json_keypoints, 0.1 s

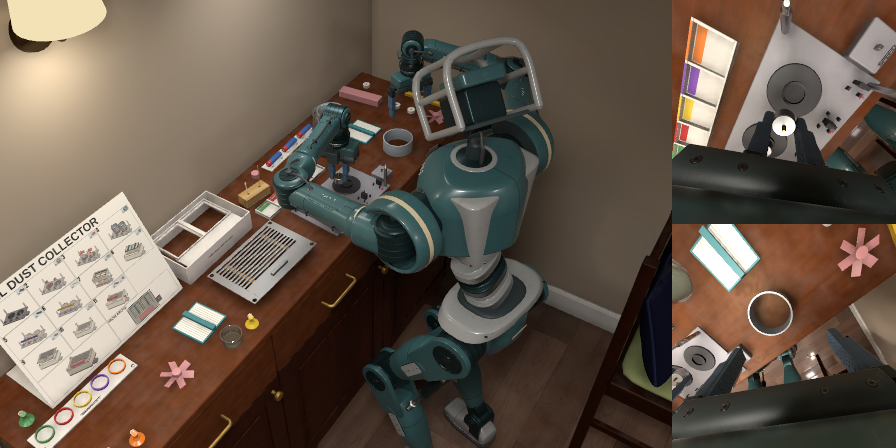R 481 -310 155, 0 1 -100, -26 -96 -1, 110. L 485 -16 64, -1 0 -100, -91 -40 1, 29. Base. Camera -644 1026 1359, 53 -48 -70, -69 -72 -4
{"right": {"points": [481.6, -310.6, 275.3, 498.5, -247.2, 155.6, 464.2, -372.6, 154.9]}, "left": {"points": [486.0, -16.3, 183.5, 462.6, -25.6, 63.7, 507.1, -6.0, 63.4]}, "base": [0.0, 0.0, 0.000]}

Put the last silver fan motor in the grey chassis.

{"right": {"points": [481.6, -310.7, 275.2, 498.5, -247.2, 155.6, 464.2, -372.6, 154.8]}, "left": {"points": [489.0, -41.9, 171.5, 479.3, -46.0, 51.6, 497.9, -37.8, 51.5]}, "base": [-0.1, 0.2, 0.000]}
